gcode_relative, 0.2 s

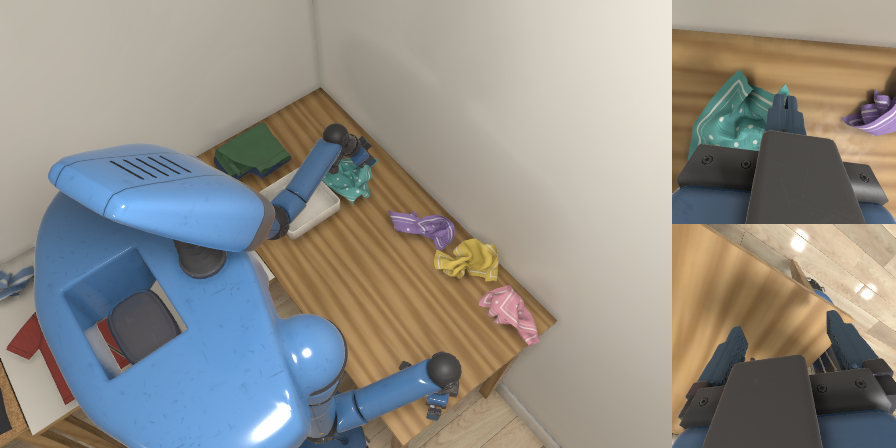R 351 -318 893, 0 -1 -100, -76 -65 0, 94. L 681 367 922, 51 -7 -85, -13 -99 0, 2. Base. Camera -26 -515 2378, 28 44 -85, 80 -60 -5

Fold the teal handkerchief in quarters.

T2 G91 G1 X-7.3 Y-1.5 Z38.3 A-0.3 B-5.0 C-0.4 S2.9
